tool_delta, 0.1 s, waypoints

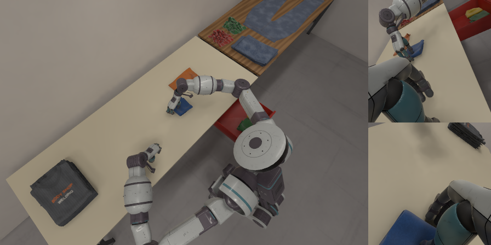R -44 1354 754, 8 99 8, -72 11 -68, 43, tips 21 26 153, 30 89 155, 6 89 155. L -167 1243 337, 0 100 0, -43 0 -90, 44, tips 21 -26 153, 30 -90 154, 6 -90 154. Base. Camera 2178, 2 90 43, 100 -2 0

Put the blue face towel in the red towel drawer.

R500497503499500500496t500501500i500498500m500498500 L500500500500500500501t500500500i500500500m500500500 B501500500
